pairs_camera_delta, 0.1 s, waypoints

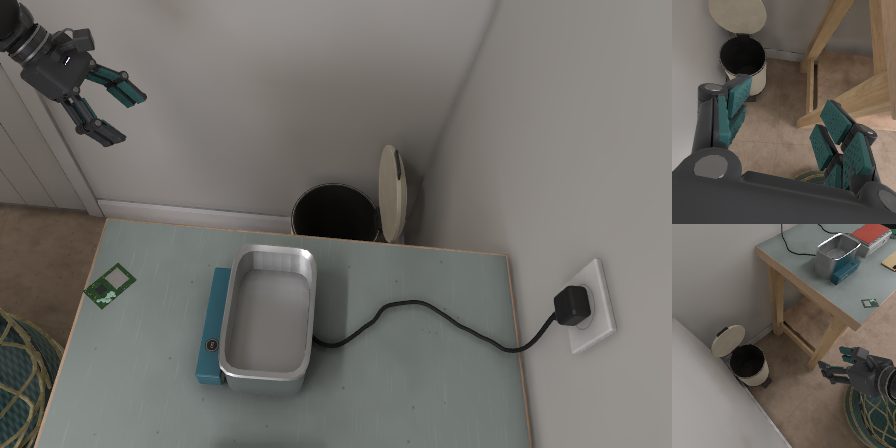R -355 -177 871, 54 51 67, -21 85 -47, 75. Camera 1589, 10 -50 -86

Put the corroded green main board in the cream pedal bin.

position x=-6 y=+15 z=-39 rotation rx=-0.8 ry=+0.6 rz=+3.7
